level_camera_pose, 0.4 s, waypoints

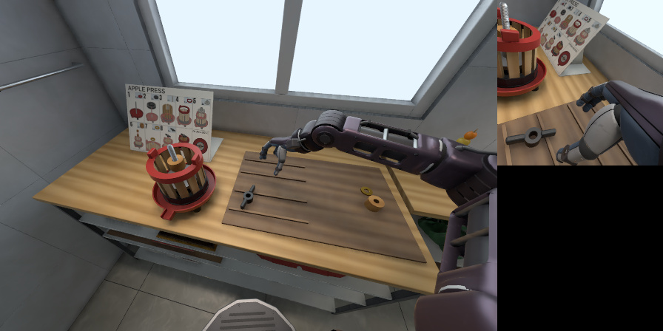R 64 356 368, -33 93 -14, -44 -1 90, 63, tips 13 1 105, 20 77 105, 5 77 105, -8 34 55, -18 33 50. Base. Camera 526, 0 70 71, 100 0 0
R516589342467593486456499590063t500500500i500500500m500500500r500500500l500500500 B500500500

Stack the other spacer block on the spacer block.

R553598337466593487462499592063
